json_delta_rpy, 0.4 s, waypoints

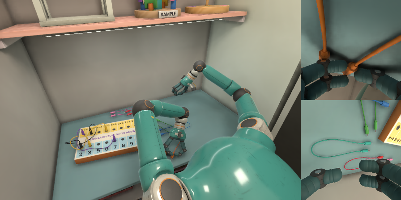R 603 -256 172, 34 41 -85, -10 91 40, 22, tips 0 -20 129, 12 19 131, -12 19 131. L 333 -7 8, -37 57 -73, -61 -75 -27, 7, tips 0 13 129, 12 -13 131, -12 -10 130. Base. Camera -77 373 716, 72 -44 -54, -55 -84 -4

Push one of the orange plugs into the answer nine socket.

{"right": {"position": {"x": 0.6, "y": 0.3, "z": -0.2}, "thumb": {"thumb_x": 0.0, "thumb_y": 0.8, "thumb_z": -0.6}, "index": {"index_x": 0.0, "index_y": 0.3, "index_z": 0.1}, "middle": {"middle_x": 0.0, "middle_y": 0.3, "middle_z": 0.1}}, "left": {"position": {"x": 0.4, "y": 0.6, "z": -3.4}, "rotation": {"roll": -0.1, "pitch": 0.5, "yaw": 0.0}, "grip": 0.00, "thumb": {"thumb_x": 0.0, "thumb_y": -12.2, "thumb_z": -7.2}, "index": {"index_x": 0.0, "index_y": 12.0, "index_z": -7.0}, "middle": {"middle_x": 0.0, "middle_y": 10.0, "middle_z": -6.0}}}
